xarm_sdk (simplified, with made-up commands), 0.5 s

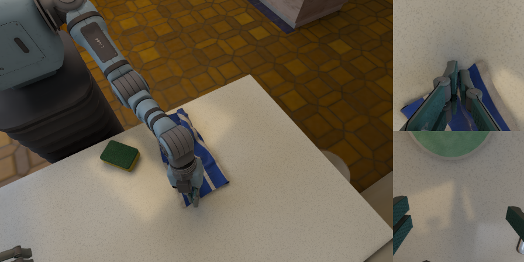R 553 -212 77, 0 0 -100, 0 -100 0, 120. L 618 258 18, 33 -4 -94, -56 -81 -16, 2. Camera 758 193 678, -43 25 -87, 52 85 -1
right.set_servo_cartesian([552.9, -211.9, 77.3, 180.0, 0.1, 0.0])
right.set_gripper_position(850)
left.set_servo_cartesian([618.5, 258.0, 17.9, -170.3, -16.8, -37.2])
left.set_gripper_position(15)

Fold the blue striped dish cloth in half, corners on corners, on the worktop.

right.set_servo_cartesian([552.7, -211.9, 77.5, 180.0, 0.1, -0.1])
left.set_servo_cartesian([645.3, 256.4, 38.4, -168.1, -21.8, -35.9])
left.set_gripper_position(34)
